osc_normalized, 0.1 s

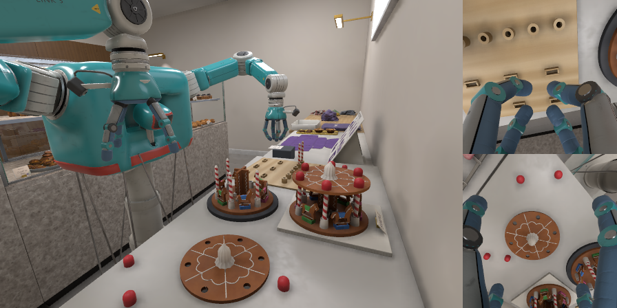R 334 -246 1136, 0 0 -100, 0 100 0, 126, tips 0 -73 123, 72 0 123, 0 72 123, -72 0 123. L 404 364 1029, -1 -1 -100, 51 -86 0, 26, tips 0 19 123, 20 0 123, 0 -20 124, -19 0 123. Base. Camera 671 -536 1224, -45 85 -27, 89 45 -5

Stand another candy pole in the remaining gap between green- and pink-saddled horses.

[0.000, 0.000, 0.000, 0.000, 0.000, 0.000, -1.00, 0.000, 0.000, 0.000, 0.000, 0.000, 0.000, 0.000, 0.000, 0.000, 0.000, 0.000, 0.000, 0.069, 0.135, 0.002, -0.003, 0.001, 0.047, 0.59, 0.000, 0.000, 0.000, 0.000, 0.000, 0.000, 0.000, 0.000, 0.000, 0.000, 0.000, 0.000, 0.000, 0.000, 0.000]
